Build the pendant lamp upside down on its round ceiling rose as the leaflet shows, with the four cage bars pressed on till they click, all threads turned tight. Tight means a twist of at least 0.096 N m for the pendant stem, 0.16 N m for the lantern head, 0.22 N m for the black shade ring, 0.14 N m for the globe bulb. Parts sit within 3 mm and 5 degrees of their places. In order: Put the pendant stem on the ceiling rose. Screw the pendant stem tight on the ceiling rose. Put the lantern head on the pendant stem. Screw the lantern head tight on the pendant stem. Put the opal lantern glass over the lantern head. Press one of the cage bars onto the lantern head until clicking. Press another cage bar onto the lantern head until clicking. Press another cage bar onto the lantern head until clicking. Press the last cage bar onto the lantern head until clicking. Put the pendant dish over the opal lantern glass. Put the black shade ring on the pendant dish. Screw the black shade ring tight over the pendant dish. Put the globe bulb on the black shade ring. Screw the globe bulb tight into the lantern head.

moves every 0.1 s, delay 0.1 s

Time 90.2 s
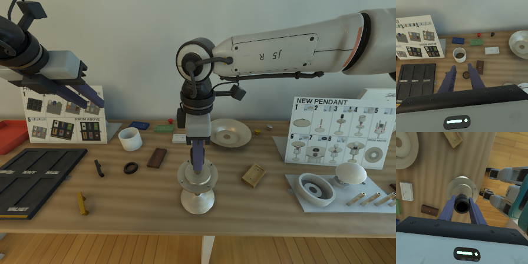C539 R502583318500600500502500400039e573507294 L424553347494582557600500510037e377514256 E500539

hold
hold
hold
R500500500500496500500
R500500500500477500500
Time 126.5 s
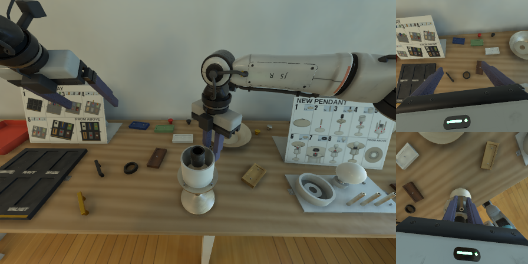C539 R513589329500600500571500430030e581520298 L424552347494582557599500511121e376516258 E500539

R501481501
R502463502
R502454502
R504455501
R516468499
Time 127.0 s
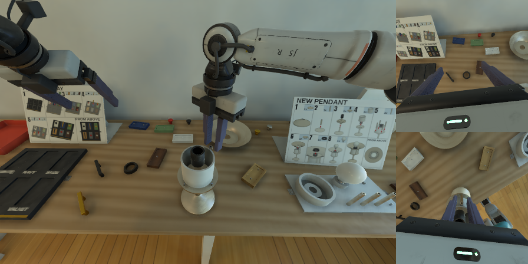C539 R514573330500600500571500430030e581512295 L424552347494582557599500511121e376516258 E500539

R530484497
R543499495500501500500
R551508494
R554513493499501500500
R554514493e543511478
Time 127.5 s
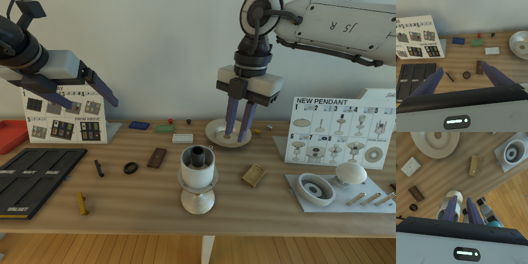C539 R534569328499600501571501429030e601514288 L424552347494582557599500510121e376516258 E500539

R553514493500501499500e540510475
R553513494500501499500e536510474
R554513494
R554513493499501500500
R554513493
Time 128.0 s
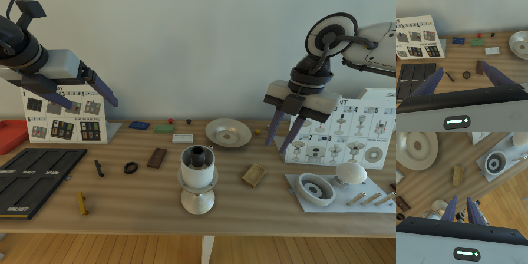C539 R561576325499600501570501428030e618519276 L424552347494582557599500510121e376516258 E500539

R554512494500501499500
R554513494500501499500
R553513493
R553513493500501499500
R554513494500501499500
